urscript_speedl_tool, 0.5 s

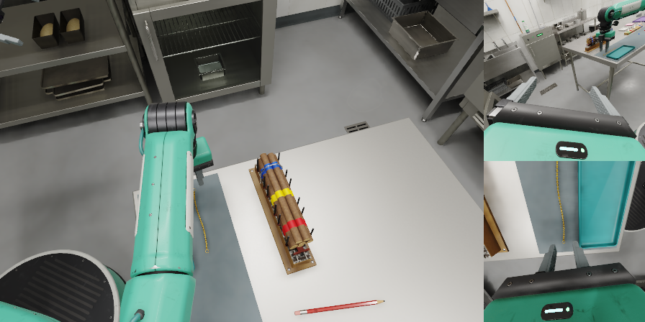R -131 613 338, 0 100 0, -93 0 -38, 33. L -546 442 709, 95 25 -18, -27 41 -87, 110. Camera 1518, -2 84 54, 100 3 0

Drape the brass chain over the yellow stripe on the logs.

speedl(in_tool([-0.003, 0.000, 0.021, 0.00, 0.00, 0.00]), a=5) # right
rq_move(190) # right
speedl(in_tool([0.000, 0.000, 0.000, 0.00, 0.00, 0.00]), a=5) # left
rq_move(0) # left
